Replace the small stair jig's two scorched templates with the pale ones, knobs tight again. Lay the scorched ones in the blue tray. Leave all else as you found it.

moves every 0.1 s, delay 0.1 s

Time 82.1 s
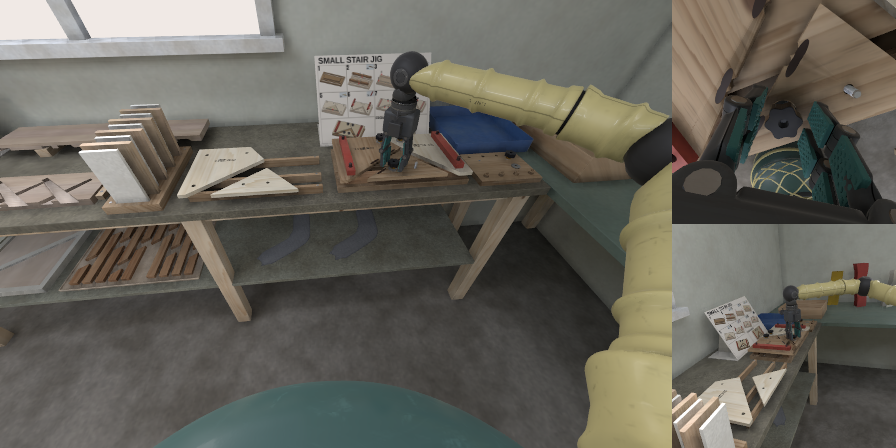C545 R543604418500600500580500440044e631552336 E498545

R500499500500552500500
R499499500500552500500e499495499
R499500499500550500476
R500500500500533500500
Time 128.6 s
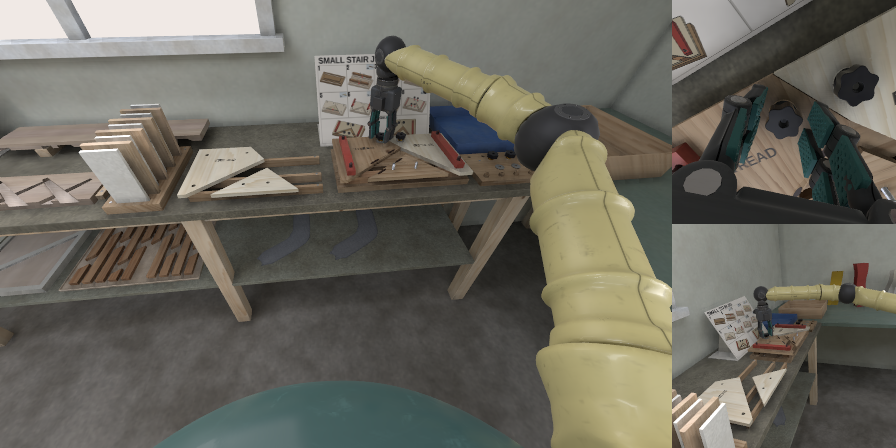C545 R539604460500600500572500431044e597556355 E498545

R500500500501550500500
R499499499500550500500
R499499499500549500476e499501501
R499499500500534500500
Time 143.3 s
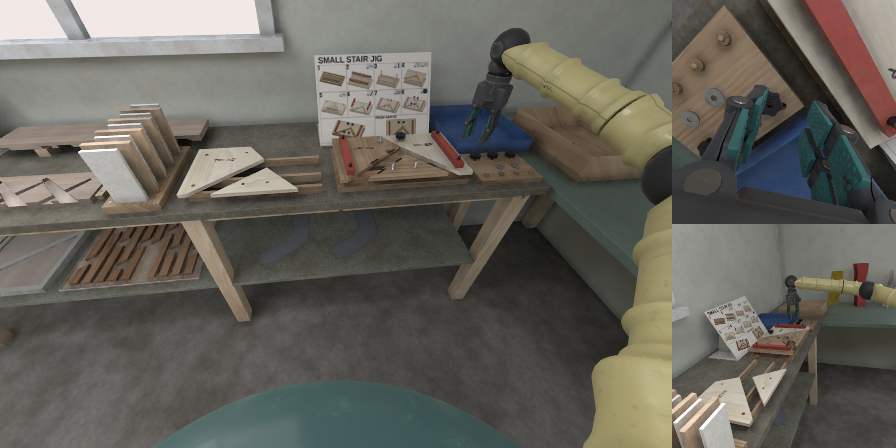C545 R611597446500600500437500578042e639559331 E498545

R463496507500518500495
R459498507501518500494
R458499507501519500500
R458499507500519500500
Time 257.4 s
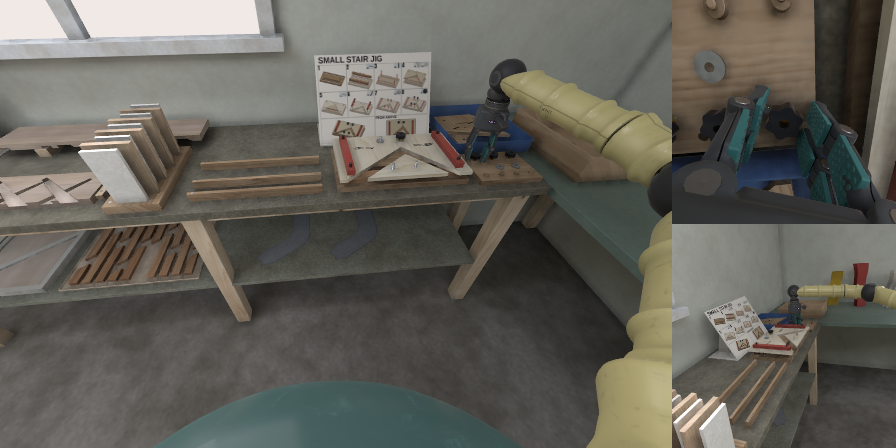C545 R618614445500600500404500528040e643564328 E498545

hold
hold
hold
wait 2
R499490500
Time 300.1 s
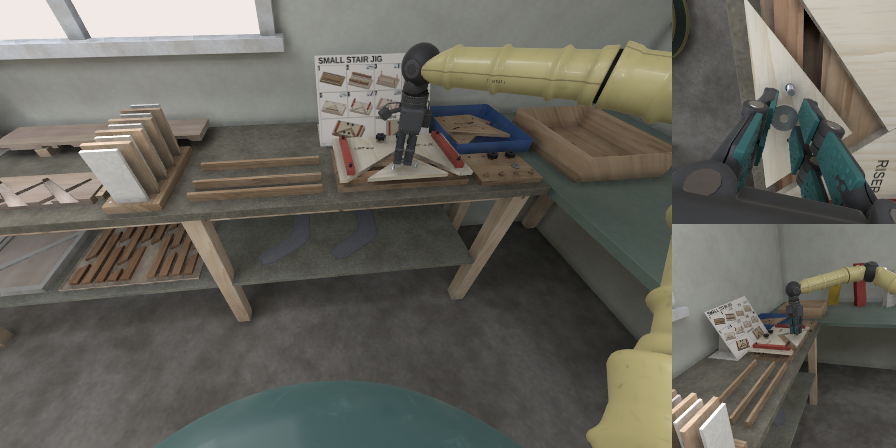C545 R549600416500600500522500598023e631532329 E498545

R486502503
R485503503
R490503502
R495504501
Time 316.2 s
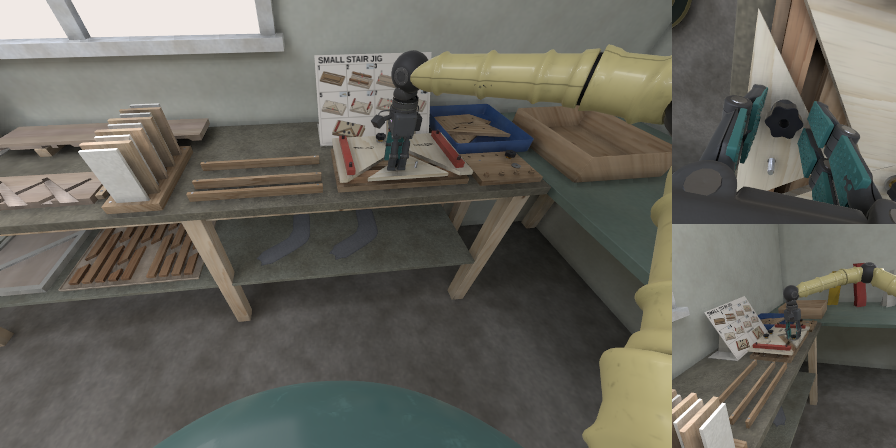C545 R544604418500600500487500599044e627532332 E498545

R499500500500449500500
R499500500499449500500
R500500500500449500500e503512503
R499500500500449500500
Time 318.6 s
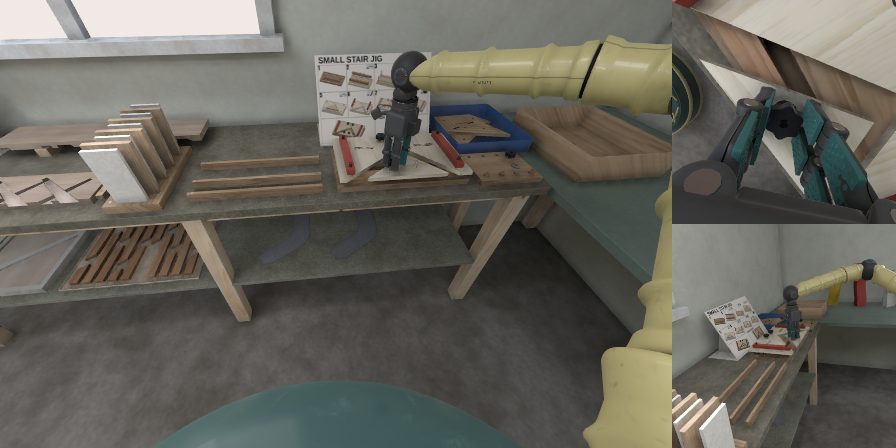C545 R544604418500600499573501568029e625528332 E498545

R499498501501552500500
R500498501501552500500
R500498501501553499500
R500498501501554499500
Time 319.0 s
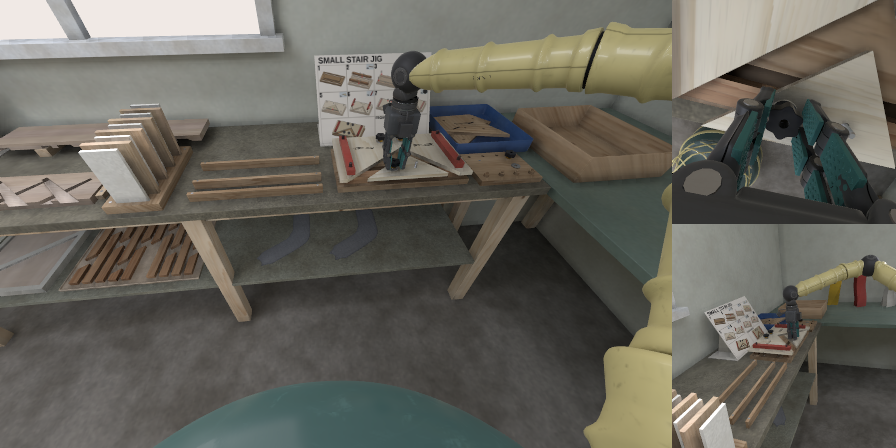C545 R544604418499600499600501497029e623523331 E498545

R500498501501554499500
R500498500501554499500
R500497500501554499500
R500497500501554499500
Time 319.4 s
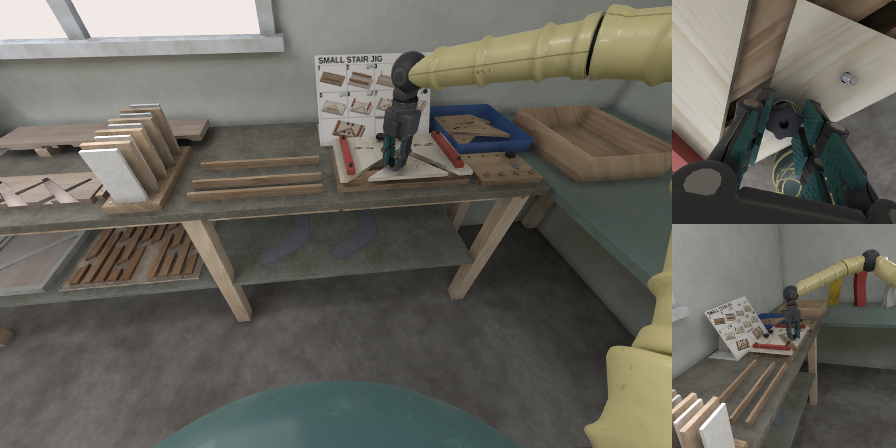C545 R544604418499600499567500425029e619516329 E498545

R500497501501554499500
R500497500501554499500
R500497500501554499500
R500497500501542499515
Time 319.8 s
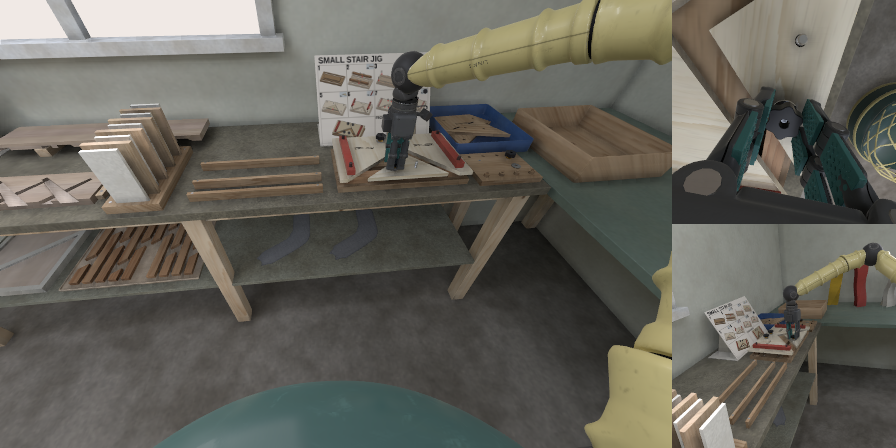C545 R544604418499600500491500400029e613508328 E498545

R500497500500521499500
R500497501500506500500
hold
hold
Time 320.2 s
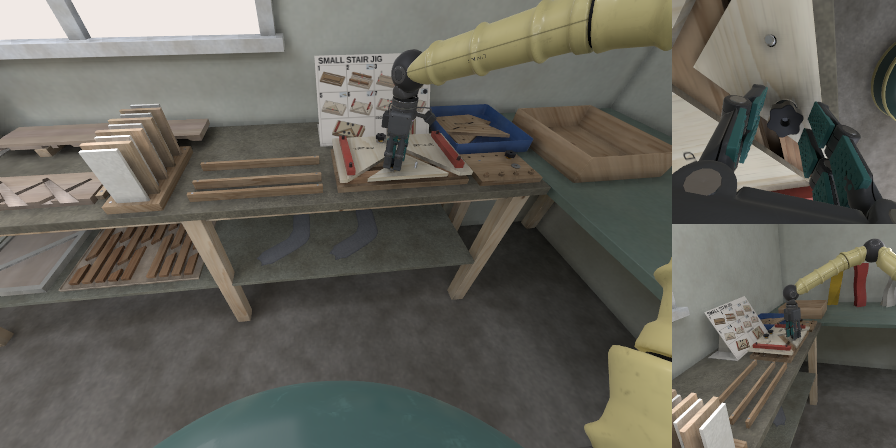C545 R544604418499600500463500407044e609503327 E498545

R499500499500500499500
hold
hold
hold
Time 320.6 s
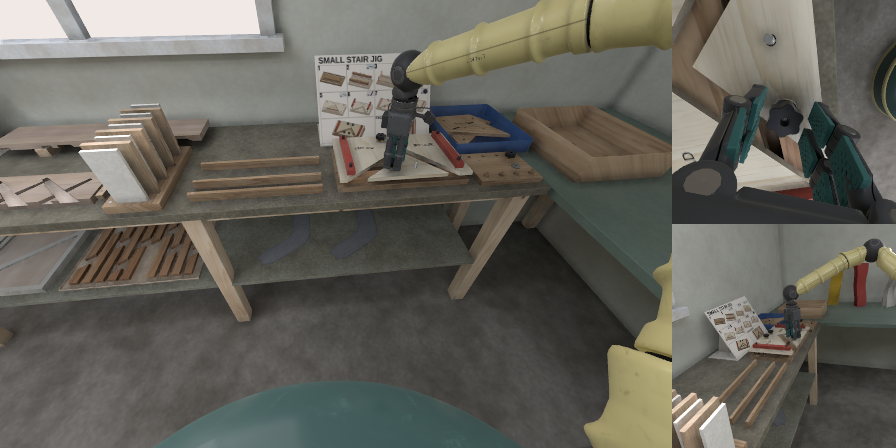C545 R544604418500600500463500407044e609503327 E498545

R500500500500477500500
R500500500500455500500
R500501500500447500500
R500500500500447500500
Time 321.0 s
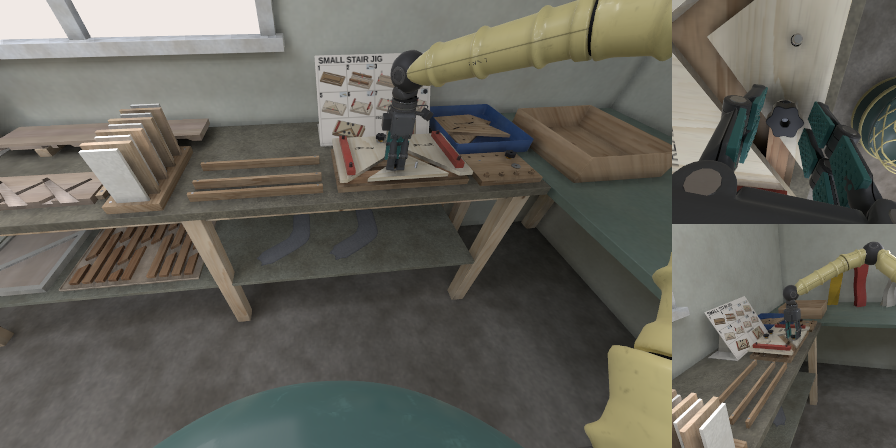C545 R544604418500600500505500400044e612507328 E498545

R499499499500446500500e516521504
R500499499500446500500
R500501500500447500500
R500501500500447500500
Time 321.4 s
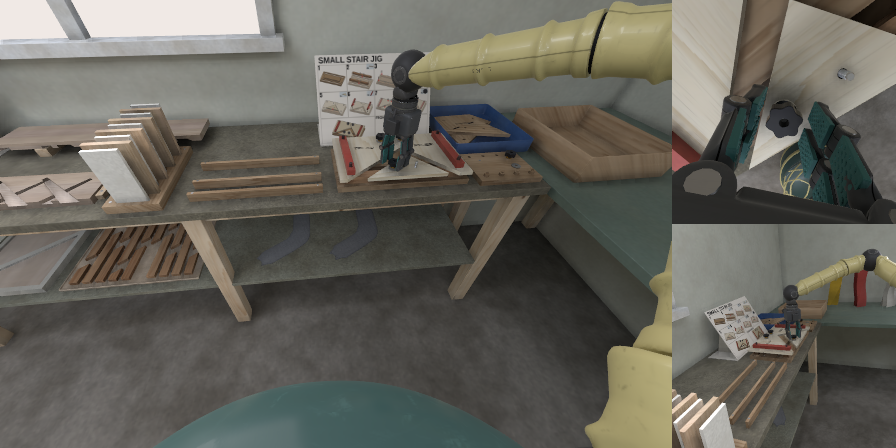C545 R544603418500600500576500435044e618515329 E498545

R499500500500446499500
R500500500500446499500
R499500500499447500500
R499500500499447500500
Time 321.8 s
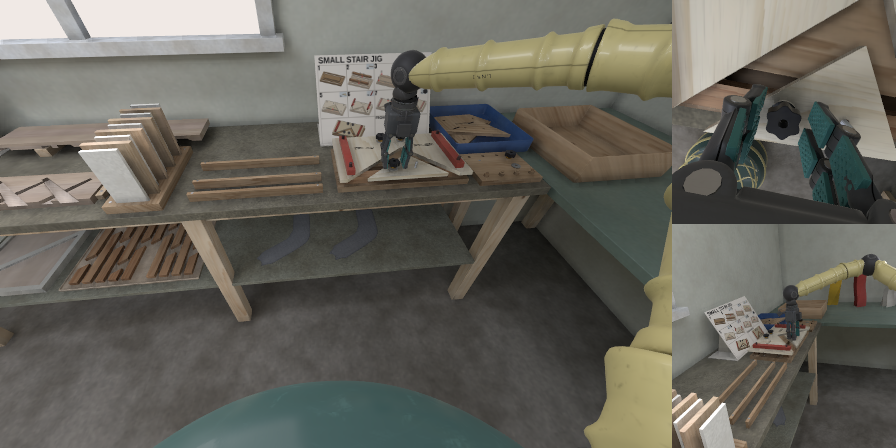C545 R544604418500600500599500510044e622522330 E498545

R500500500500447500500
R500500499500448500500
R500500499500449500500
R499500500500449500500e506515503
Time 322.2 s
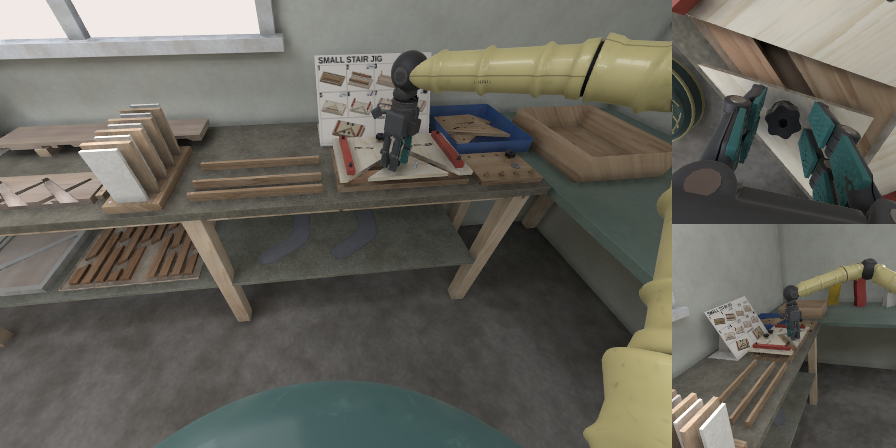C545 R544604418500600500563500578044e625527331 E498545

R499500500500449500500
R500500500500449500500
R500500500500449499500
R499500500500449499500
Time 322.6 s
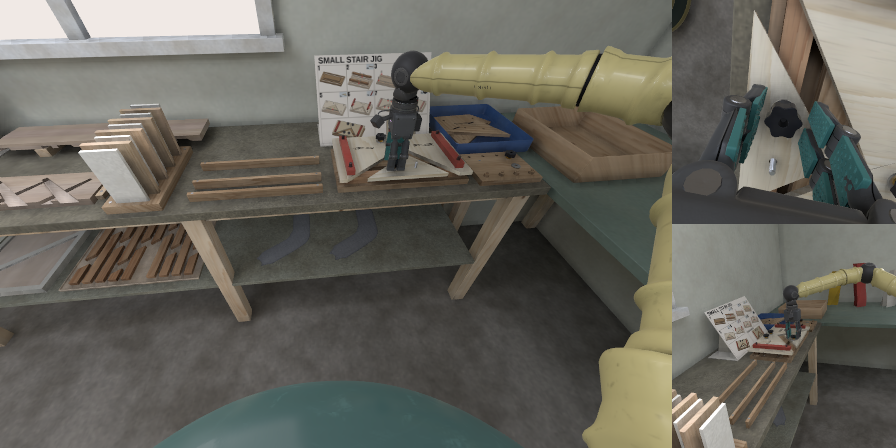C545 R544604418500600500491500600044e627533332 E498545

R499500500499449500500
R500500499499449500500
R500499500500449500500
R499500500500449500500e503512502
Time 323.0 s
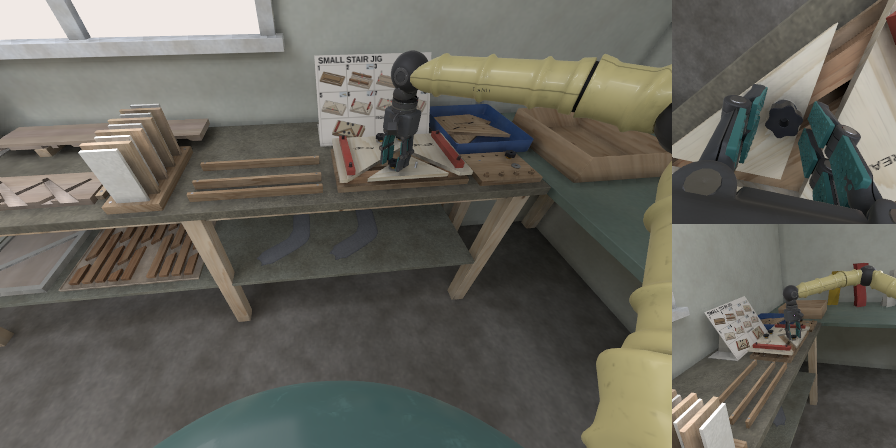C545 R544604418500600500424500565044e628537333 E498545

R499500500500449500500
R500500499500449500500
R500499499500457500475
R500499500500476499500
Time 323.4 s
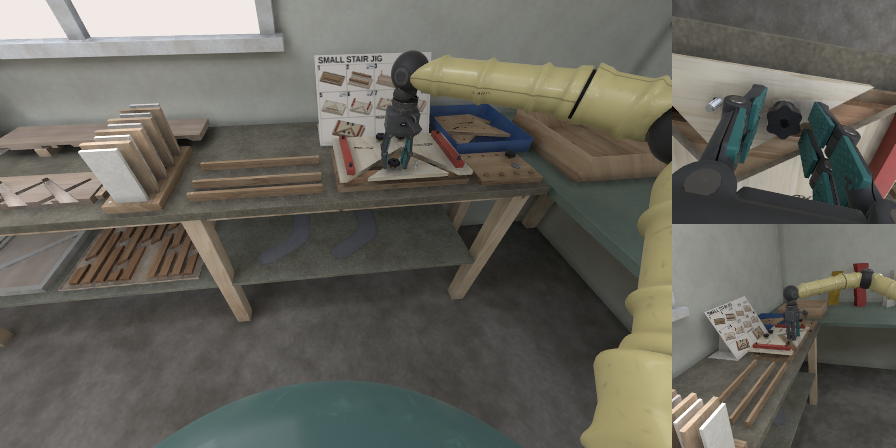C545 R544604418499600500400499495044e630541334 E498545

R500500500500501499500
R500500500500527500500
R500500500500545500500
R500500500500551500500
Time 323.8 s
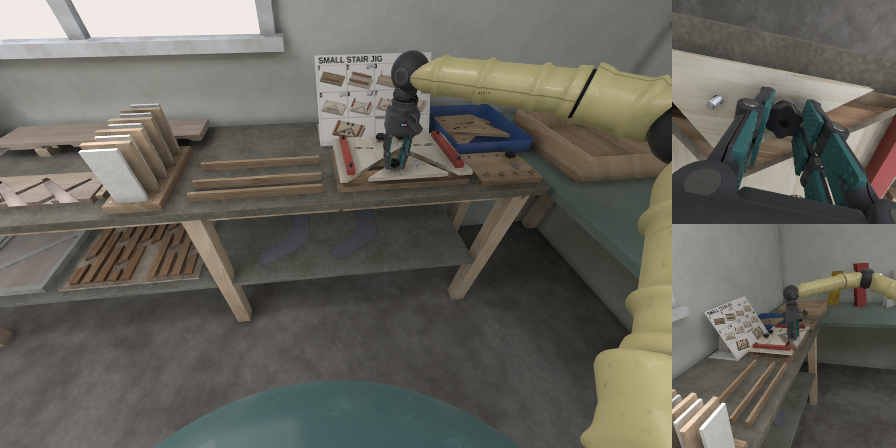C545 R544603418500600500400500509029e630541334 E498545

R500500500500552500500e499494499
R500500500500551500500
R500500500500551500500
R500500500501552500500
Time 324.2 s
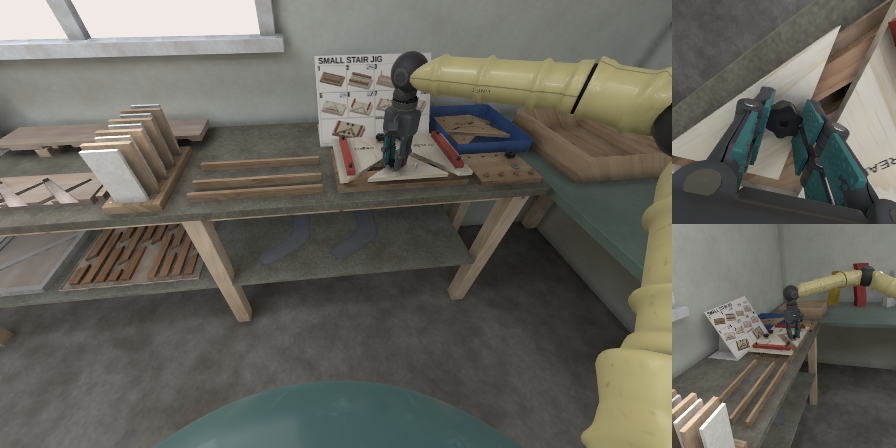C545 R544604418500600500435500576029e629538333 E498545

R500500500501552500500
R500500500500551500500
R500500500500551500500
R500500500501552500500
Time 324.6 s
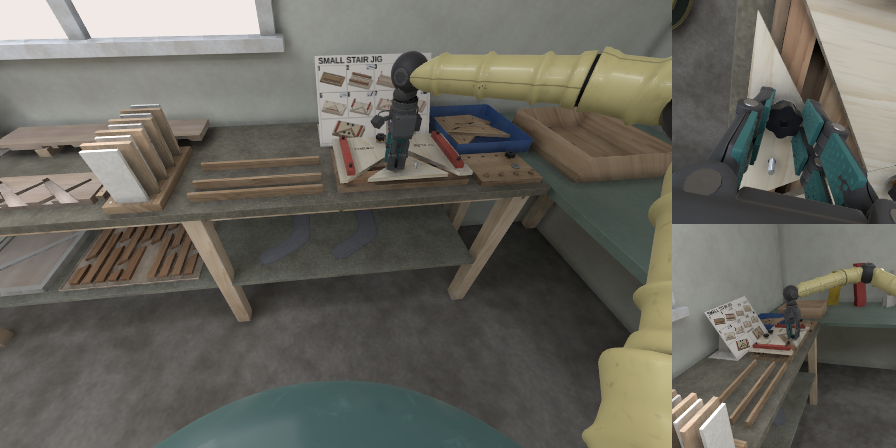C545 R544604418500600499507501600029e627533333 E498545

R500500500501552500500
R500500500501551500500
R500500500501551500500
R500500500500551500500
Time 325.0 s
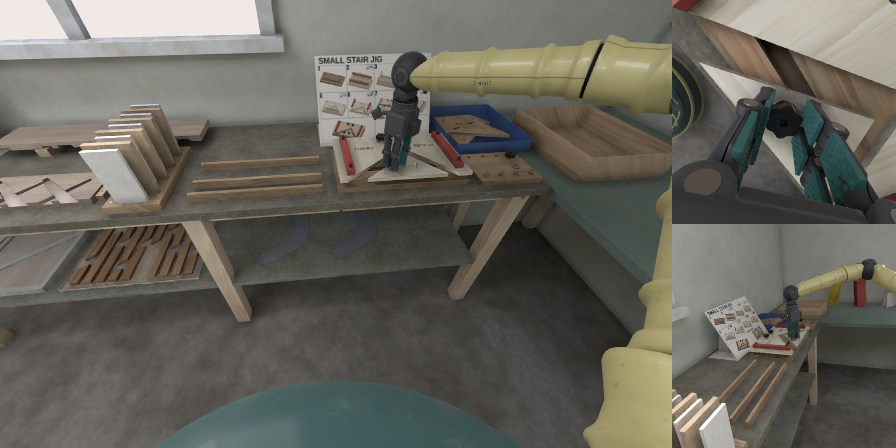C545 R544604418500600500575501566029e626528332 E498545

R500500500500552500500e495490498
R500500500501552499500
R500500500501553500500
R500500500501554500500
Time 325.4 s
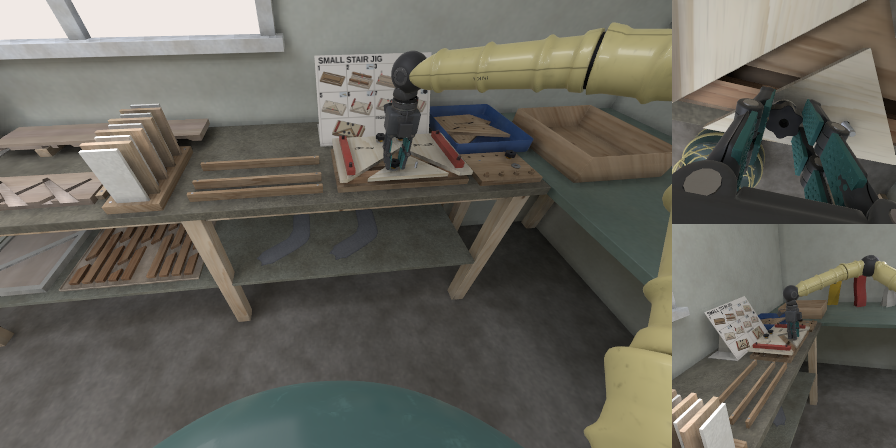C545 R544604418499600500600501494029e623523331 E498545

R500499500500554499500
R500499500500554499500
R500499500501554500500
R500499500501554499500
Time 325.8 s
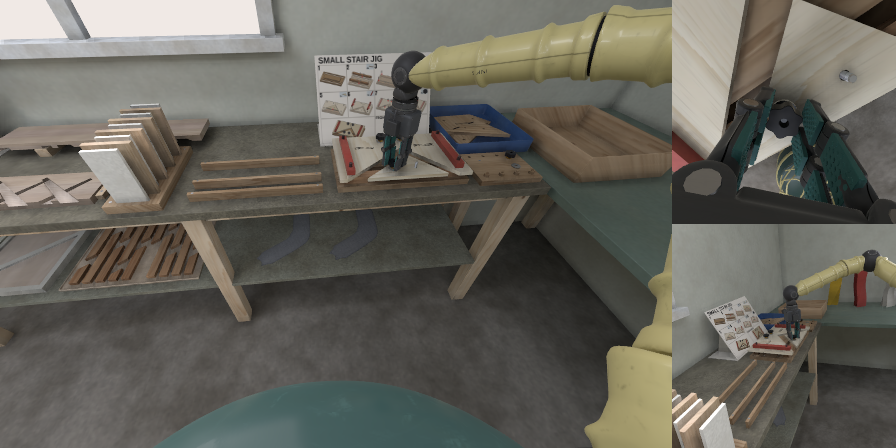C545 R544604418499600500564500423029e619516329 E498545

R500499500500554499500
R500499500500554500500
R500499500500554500500
R500499500500542499514
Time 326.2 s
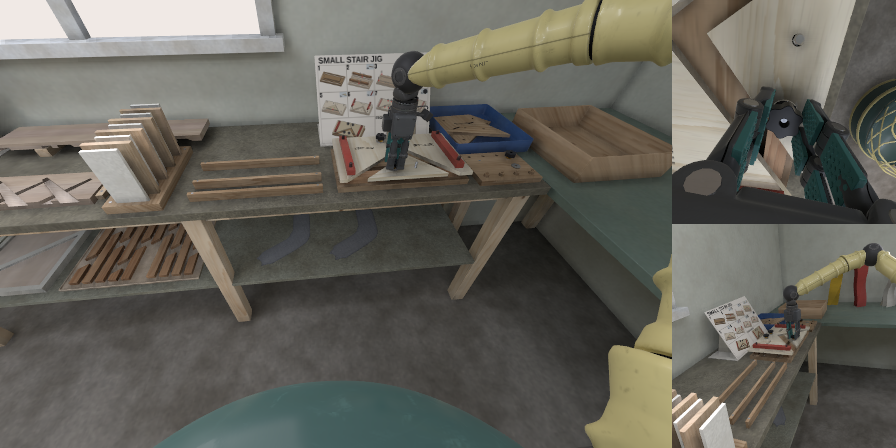C545 R544604418499600500488500401029e614508328 E498545

R500499500500521499500
hold
hold
R499499500500500500500
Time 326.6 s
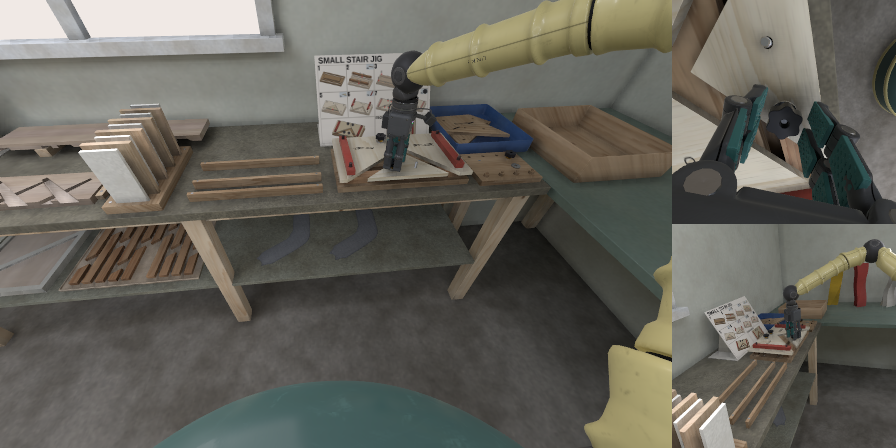C545 R544604418500600500460500408044e609504327 E498545

hold
hold
R500500500
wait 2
R500500500500477500500
R500500500500454500500
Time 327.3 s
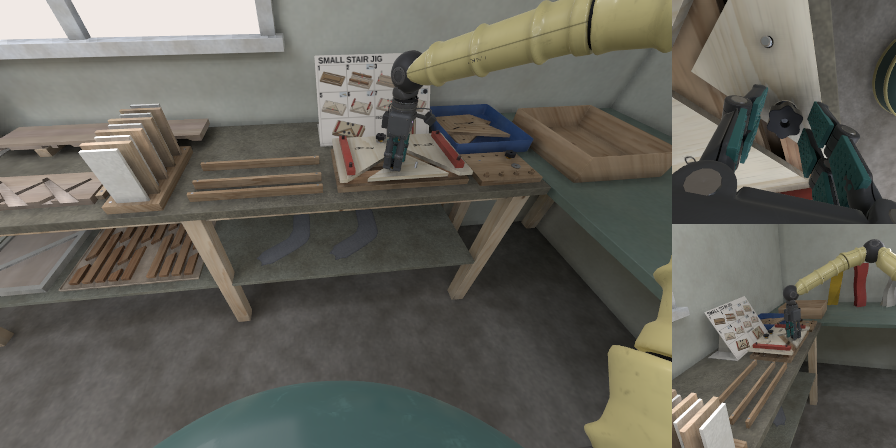C545 R544604418500600500460500408044e609504327 E498545

R501501500500446500500
R500500499500446500500
R499500499500446500500
R499500500500446499500
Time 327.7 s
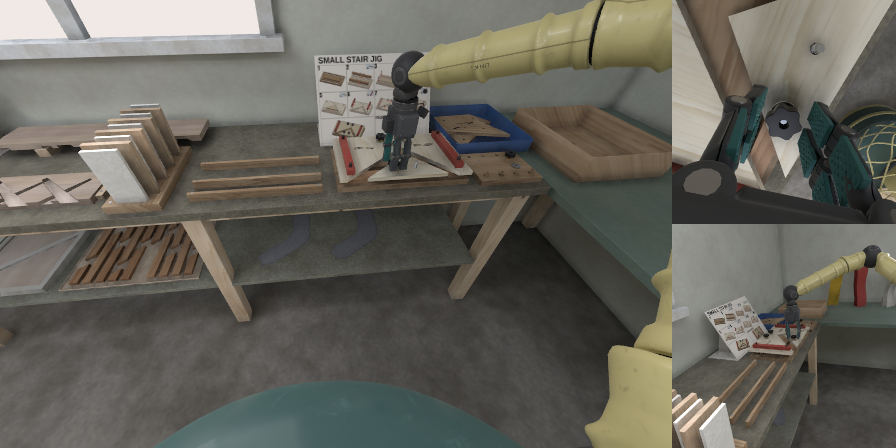C545 R544604418500600500533500406044e616511328 E498545

R500501500500446500500e512520504
R500500500500447500500
R500500500500448500500
R499500500500448500500
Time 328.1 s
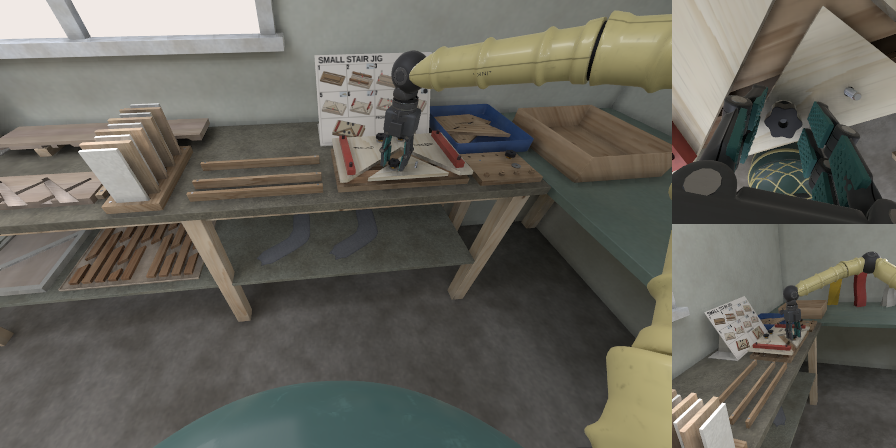C545 R544604418500600500591500459044e621519330 E498545

R499500499500448499500
R500500499500449499500
R500500500499449500500
R500500500499448500500
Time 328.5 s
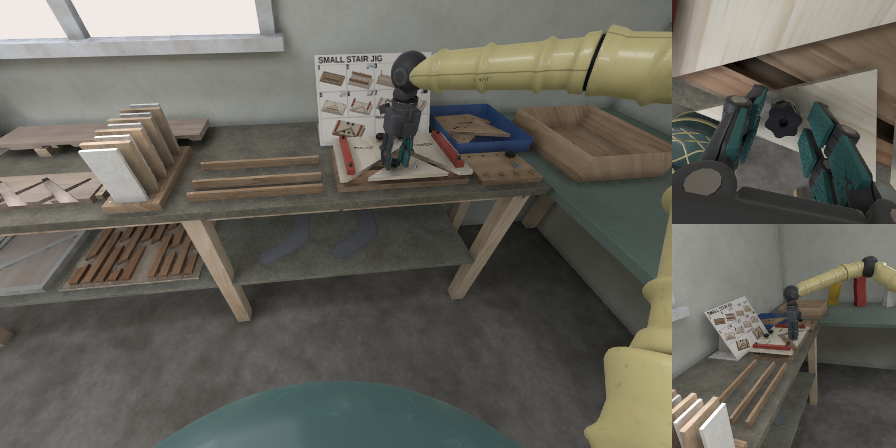C545 R544604418500600500594500535044e624525331 E498545

R499500500500448500500
R499500500500448500500e506515503
R499500500500448500500
R500501500500448500500
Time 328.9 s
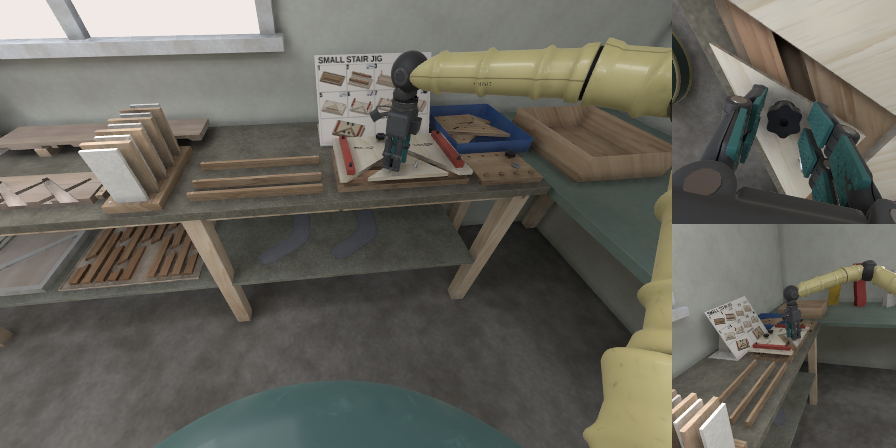C545 R544604418500600500542500591044e627531332 E498545

R500500499500448500500
R500499499500448499500
R499500500500448499500
R499500500499448500500
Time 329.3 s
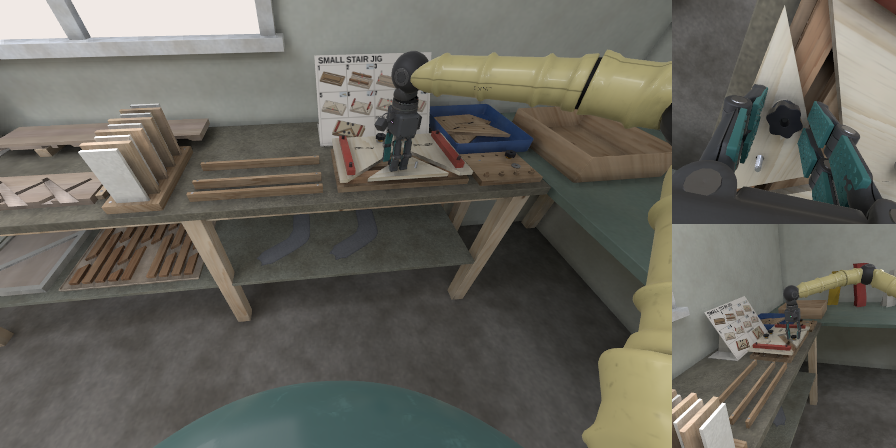C545 R544604418500600500465500594044e628535333 E498545

R499500500499448500500
R500500500500449500500e503511502
R500500500500449500500
R500500500500448500500
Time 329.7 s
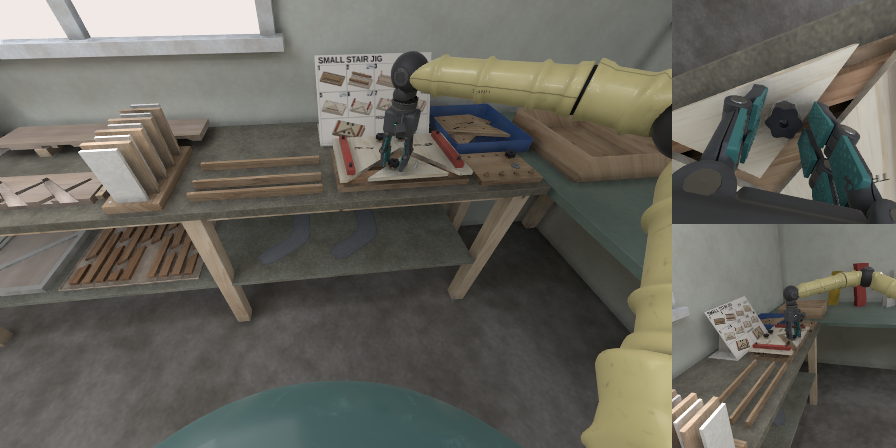C545 R544604418500600500409500542044e629539333 E498545

R500500500500451500476
R500499499500469499500
R500500499500492499500
R500500500500520500500
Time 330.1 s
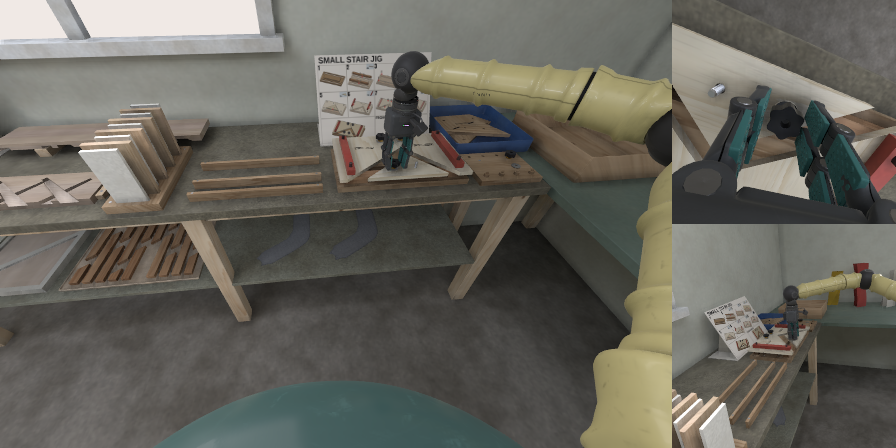C545 R544604418500600500402500478029e630542334 E498545

R500500500500541500500e500497499
R500500500500550500500
R500500500500552500500
R501500500500552500500
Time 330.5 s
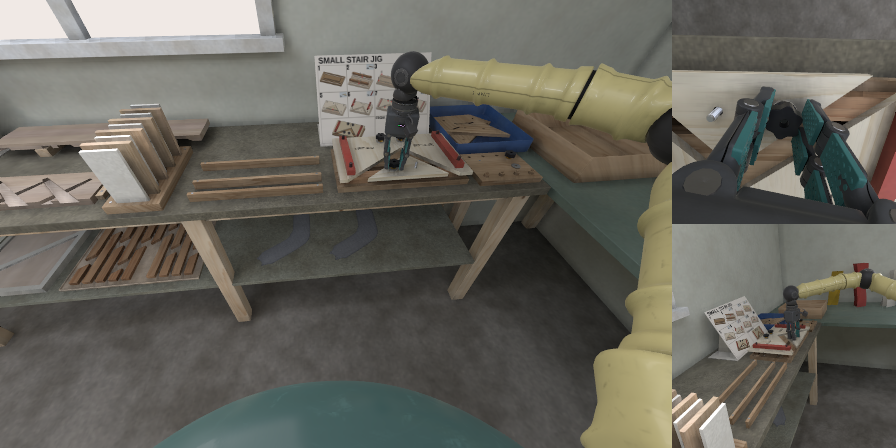C545 R544604418500600500403500526029e630541334 E498545

R501500500501552500500
R501500500501552500500
R501500500500552500500
R501500500500552500500
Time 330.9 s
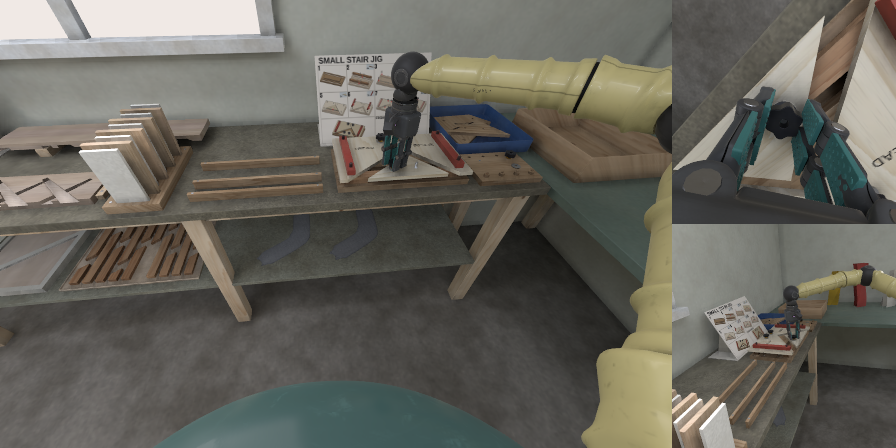C545 R544604418500600500450500586029e629536333 E498545

R501500500500552500500
R501500500500552500500
R501500500501552500500e497491498
R501500500501552500500
